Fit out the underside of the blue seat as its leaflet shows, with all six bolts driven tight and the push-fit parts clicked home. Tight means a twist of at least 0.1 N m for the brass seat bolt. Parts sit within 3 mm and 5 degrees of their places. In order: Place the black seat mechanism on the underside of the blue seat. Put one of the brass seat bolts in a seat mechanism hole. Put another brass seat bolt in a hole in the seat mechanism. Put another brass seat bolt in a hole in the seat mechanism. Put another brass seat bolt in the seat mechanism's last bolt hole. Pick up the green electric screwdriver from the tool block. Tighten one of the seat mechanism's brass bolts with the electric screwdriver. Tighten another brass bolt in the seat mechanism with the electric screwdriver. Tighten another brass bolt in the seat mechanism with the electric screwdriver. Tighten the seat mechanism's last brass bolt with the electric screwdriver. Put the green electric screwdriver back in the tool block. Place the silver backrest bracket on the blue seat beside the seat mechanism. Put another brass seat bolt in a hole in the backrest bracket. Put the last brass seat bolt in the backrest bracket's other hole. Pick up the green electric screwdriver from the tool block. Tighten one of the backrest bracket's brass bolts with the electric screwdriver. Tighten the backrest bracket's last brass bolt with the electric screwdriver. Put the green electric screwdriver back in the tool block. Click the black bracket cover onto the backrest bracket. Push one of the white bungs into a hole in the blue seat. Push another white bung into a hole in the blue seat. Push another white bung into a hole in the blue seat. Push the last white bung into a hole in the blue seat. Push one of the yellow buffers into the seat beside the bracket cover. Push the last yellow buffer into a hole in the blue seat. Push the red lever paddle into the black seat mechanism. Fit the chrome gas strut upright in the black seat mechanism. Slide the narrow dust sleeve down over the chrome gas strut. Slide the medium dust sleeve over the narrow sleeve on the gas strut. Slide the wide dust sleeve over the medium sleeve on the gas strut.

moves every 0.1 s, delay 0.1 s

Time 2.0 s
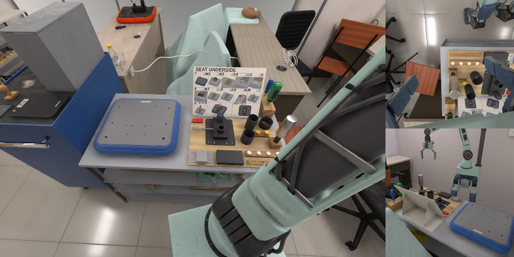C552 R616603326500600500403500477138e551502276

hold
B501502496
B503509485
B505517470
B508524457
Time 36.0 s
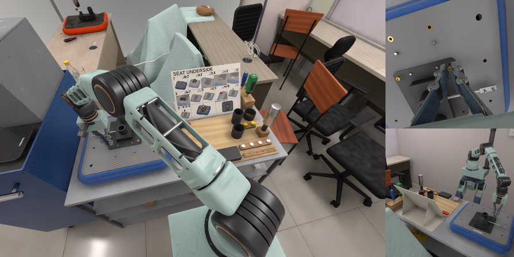C552 R396665355500600497403499476009e463555315

R499510501503500500500
R499511500
R499508500501500500500
R500507500
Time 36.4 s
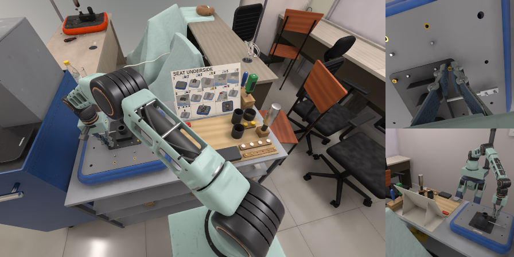C552 R396669355500600500403500476009e462556314

R500506500
R500504501
hold
hold
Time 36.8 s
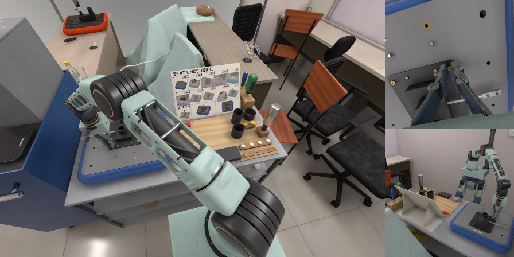C552 R396670355500600500403500476009e461557315

R500500500
hold
hold
hold
R499500500500500500510
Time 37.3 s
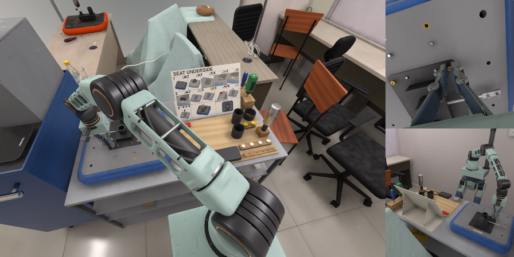C552 R396670355500600500403500476009e461557315

hold
hold
hold
R501495500
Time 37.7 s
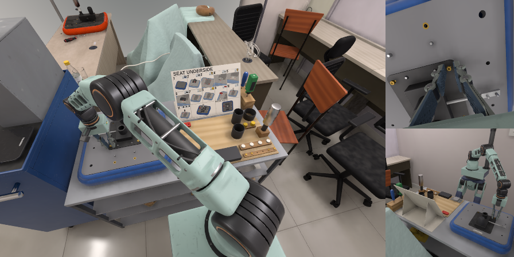C552 R396670355500600500403500476019e461557315

R501483501
R509475502500498500500
R528481506501494500500
R545492511502491500500
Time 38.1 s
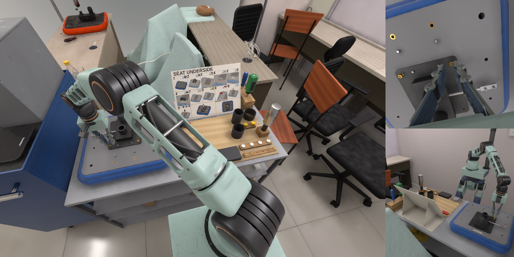C552 R401662356500600501404500472019e466548314

R552498513502490501500
R552499512502489501500
R552500511502489500500
R552501511502490500500
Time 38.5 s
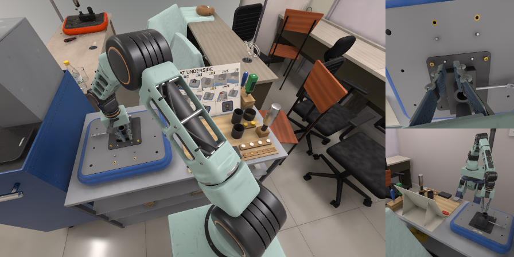C552 R424662362497600505410500457019e480536317

R552502512502490500500
R553502513502489501500
R553502511502489501500
R552502510502490501500
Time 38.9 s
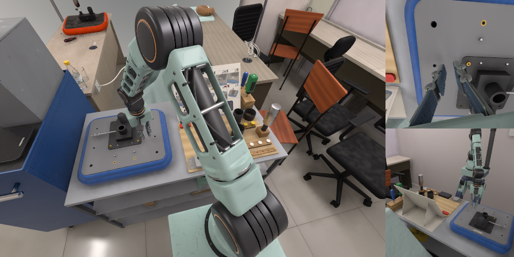C552 R447663367494600508418500443019e494528320

R552503509502490501500
R554503508501490501500
R553502505501490501500
R553502503502490501500
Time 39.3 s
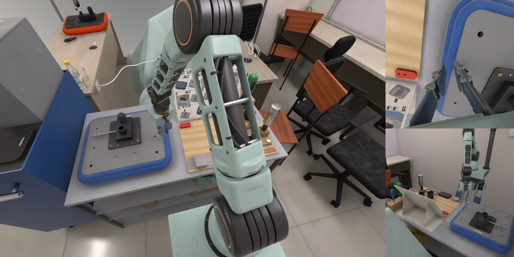C552 R470664370491599509427500431019e510524322

R553503502502489501500
R554503501501489501500
R554503499501490501500
R554502498501490502500
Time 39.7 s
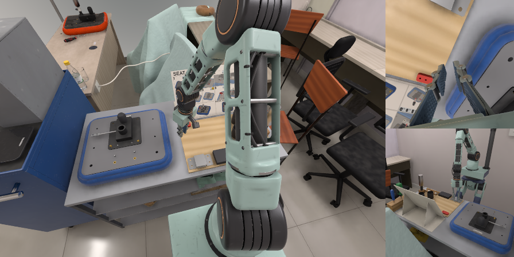C552 R493665370487599510439500421019e529522323

R554502495501489502500
R553503494501489502500
R553503492501490502500
R552503491501490502500
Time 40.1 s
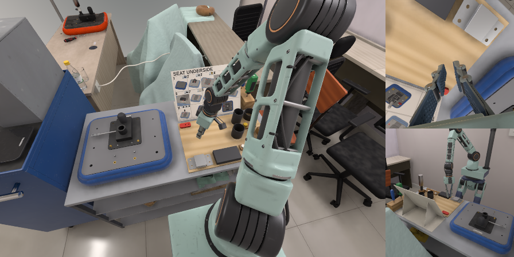C552 R516666368482598510453500412019e551523319

R553503489501489502500e555510480
R553503487500489502500e555512476
R553503487500490502500
R552504487501490502500
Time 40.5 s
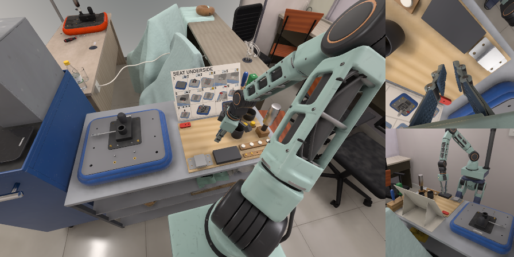C552 R539667363477597507468500405019e574528309

R551504486501490502500
R551505486500489502500
R550506486500489503500
R549509487500490503500
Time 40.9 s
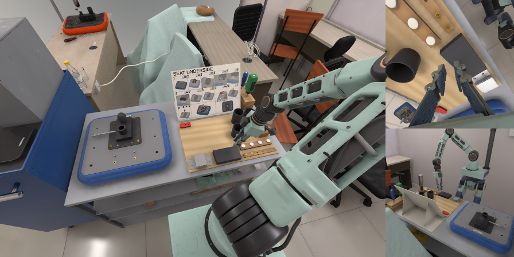C552 R561669357472596504483500401019e592536296

R546511488500491502500
R538513489500492501500
R526515493500494501500
R515514496500496500500
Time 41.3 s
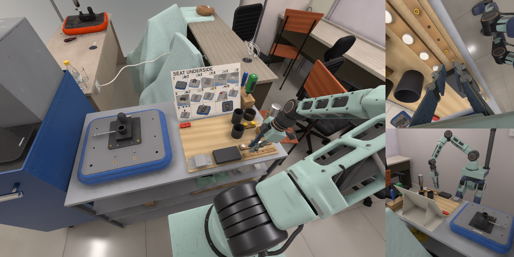C552 R577674353469595501495500400019e601546289

R506507499
hold
hold
R500500500500500500500
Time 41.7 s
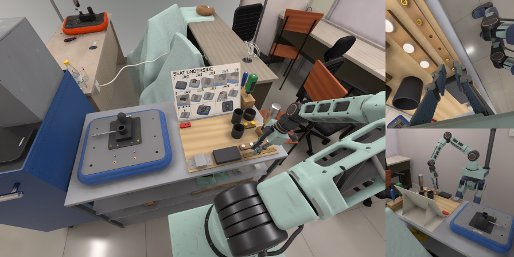C552 R579676352469595501497500400019e602547290

hold
hold
R498509501
R497517502
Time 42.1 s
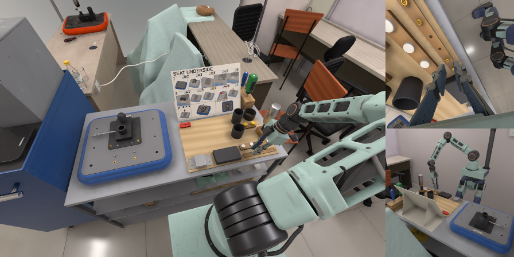C552 R579676353469595501497500400019e602547290

R498517502
R500512501
R500507500
hold
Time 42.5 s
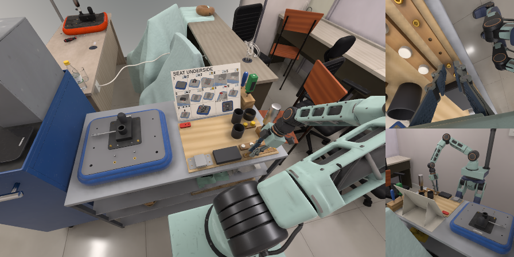C552 R578683353469595501497500400019e603552293

hold
R500501500500500500481
hold
hold
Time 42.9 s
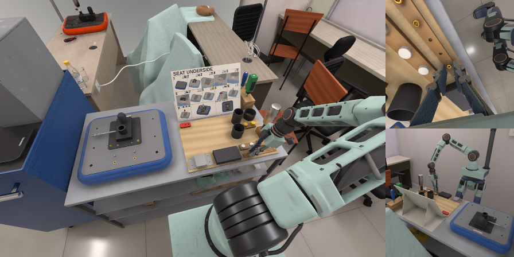C552 R578683353469595501497500400010e603552293

hold
hold
hold
R500499500
R500492500
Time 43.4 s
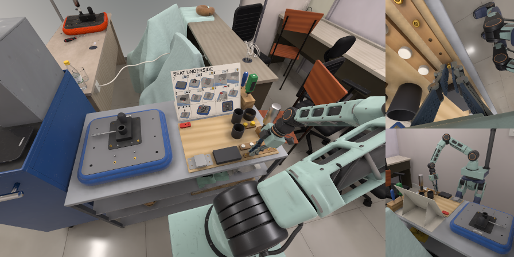C552 R578683353469595501497500400009e603552293

R500485500
R500480500
R500480500
R500487500
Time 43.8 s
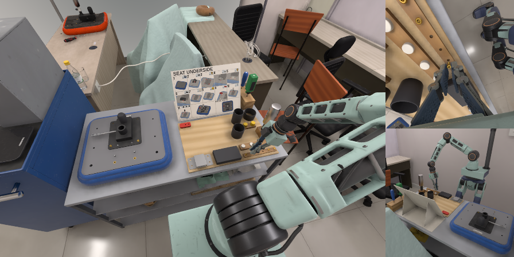C552 R578676353469595501497500400009e602546290

hold
hold
hold
R487496504
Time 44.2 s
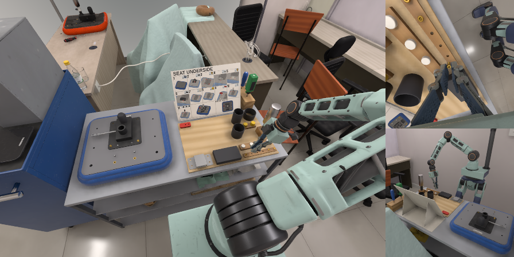C552 R578674353469595501497500400009e601546290

R473493508
R459492513500500499500e486489517
R451493516
R447494517
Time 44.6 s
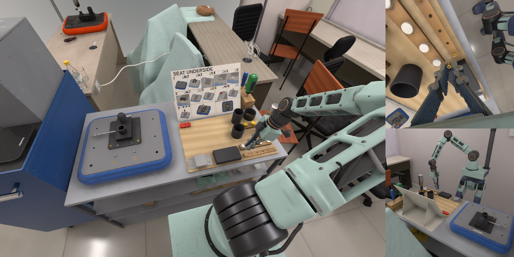C552 R565671357469595501497500400009e596542297

R446495516
R448495516500500500500
R447495517
R446495517501500499500
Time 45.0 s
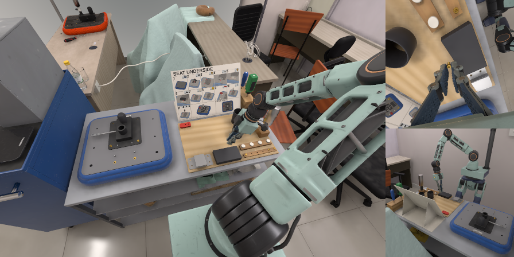C552 R542669364470595500497499400009e584538309

R447496516
R448496516
R449496517
R448496517500500500500
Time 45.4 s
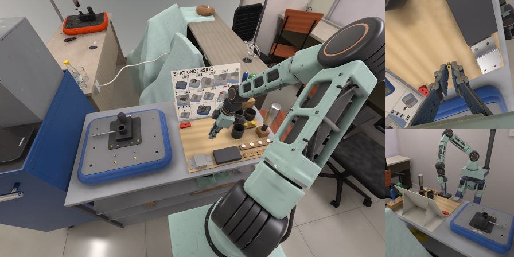C552 R519668371471596501497500400009e570536321

R446496516
R447497517
R448497517501499500500
R448497516
